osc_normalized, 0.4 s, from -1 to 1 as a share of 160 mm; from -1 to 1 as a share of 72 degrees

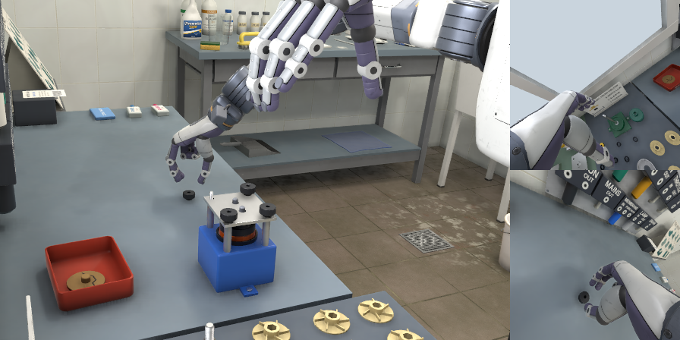R 506 -473 53, 0 0 -100, 78 -62 0, 33, tips 14 23 124, 24 70 125, 7 70 125, -10 40 66, -22 40 59. L 572 116 391, 0 0 -100, -100 0 0, 96, tips 15 12 123, 21 -106 124, 4 -106 125, -13 -107 122, -28 -104 102. Base. Camera 819 528 505, -39 -84 -38, -92 39 6

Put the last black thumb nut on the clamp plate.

[-0.003, 0.002, -0.014, 0.004, 0.002, 0.018, 0.31, 0.000, 0.000, 0.000, 0.000, 0.000, 0.000, 0.000, 0.000, 0.000, 0.000, 0.000, 0.000, 0.000, 0.000, 0.000, 0.000, 0.000, 0.000, 0.000, 0.000, 0.000, -1.00, 0.000, 0.000, 0.000, 0.000, 0.000, 0.000, 0.000, 0.000, 0.000, 0.000, 0.000, 0.000, 0.000, 0.000, 0.000, 0.000, 0.000, 0.000]
